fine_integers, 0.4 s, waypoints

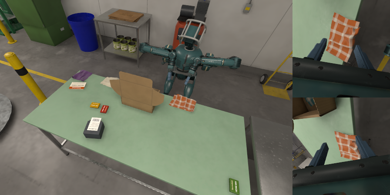R 421 -89 993, 52 11 -85, -85 -1 -52, 70. L 419 66 994, 52 -17 -84, -85 0 -53, 70. Base. Camera 1470 64 1857, -64 -23 -74, -36 93 2
42116,-8903,99278,-19080,18326,-4251,6951,41949,6584,99360,-19193,20041,-7265,6997,0,0,0

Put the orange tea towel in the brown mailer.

42092,-8924,99292,-19077,18323,-4250,6951,41923,6562,99378,-19188,20038,-7265,6997,-492,5442,22
